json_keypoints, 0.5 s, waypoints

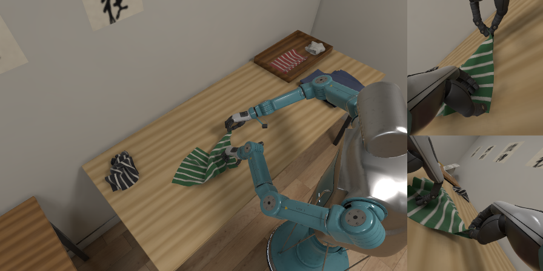R 620 -249 73, 41 23 -88, 76 45 47, 0, tips 14 44 122, 21 54 125, 5 53 123. L 550 -94 22, 0 0 -100, -98 20 1, 38, tips 15 -20 124, 21 -73 125, 4 -73 125. Base. Camera 353 690 1223, 26 -57 -78, -92 -39 -2
{"right": {"points": [571.8, -276.9, 179.0, 612.7, -253.5, 68.2, 628.0, -244.6, 77.6], "thumb": [14.3, 43.7, 122.4], "index": [21.0, 54.2, 124.5], "middle": [4.7, 53.5, 123.5]}, "left": {"points": [550.9, -93.9, 142.2, 521.8, -88.0, 22.4, 578.8, -99.5, 22.1], "thumb": [15.1, -20.2, 124.4], "index": [21.2, -73.3, 125.4], "middle": [4.1, -73.4, 125.1]}, "base": [0.0, 0.0, 0.000]}

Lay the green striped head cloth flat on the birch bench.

{"right": {"thumb": [17.2, 56.9, 117.0], "index": [20.2, 44.1, 120.6], "middle": [4.8, 50.6, 122.1]}, "left": {"points": [551.1, -93.6, 133.3, 522.2, -88.0, 13.4, 578.9, -99.4, 13.2], "thumb": [15.2, -19.5, 124.4], "index": [21.2, -73.7, 125.6], "middle": [4.1, -73.3, 125.1]}, "base": [0.0, 0.1, 0.000]}
